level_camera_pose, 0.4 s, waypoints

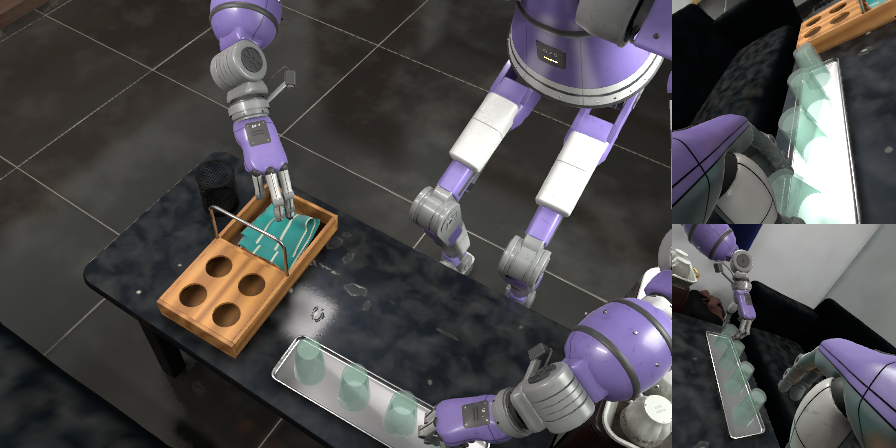R -96 801 682, 8 96 -25, 29 -26 -92, 68, tips 15 5 124, 24 88 125, 6 88 125, -10 40 66. L 182 972 348, 0 100 0, 100 0 -5, 38, tips 15 -20 124, 24 -74 125, 6 -73 125, -10 -41 58. Base. Camera 1485, 0 79 62, 100 0 0
R476700420508596475529474408068t500500500i500500500m500500500r500500500 L545743337500600500600500495038t500500500i500500500m500500500r500500500 B500500500

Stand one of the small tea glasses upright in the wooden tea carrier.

R478698415532587463520456412068i500500499r501500500 L544726339496600503600504495024t502482496i499510498m500509498r500499498
